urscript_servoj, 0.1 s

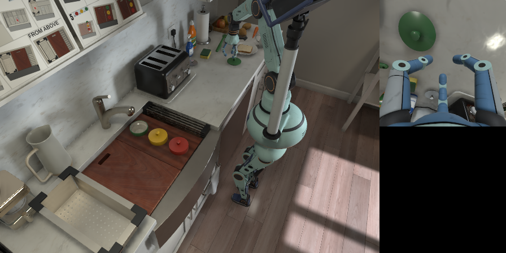R joints 41 32 92 4 54 -134, 404 -348 369, -1 1 -100, -1 100 2, 46, tips 0 -31 146, 27 16 146, -27 16 146. Torso joints 320. Base. Camera -139 1147 1299, 35 -59 -73, -87 -50 -1
servoj([0.7143, 0.5513, 1.6139, 0.0634, 0.9410, -2.3303])
rq_move(172)
set_thumb([0.000, -0.031, 0.146])
set_index([0.027, 0.016, 0.146])
set_middle([-0.027, 0.016, 0.146])
set_torso([0.320])
set_base([0.000, 0.000, 0.0000])

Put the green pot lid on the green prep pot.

servoj([0.7723, 0.6326, 1.4700, 0.0583, 0.9994, -2.3815])
rq_move(171)
set_index([0.028, 0.016, 0.146])
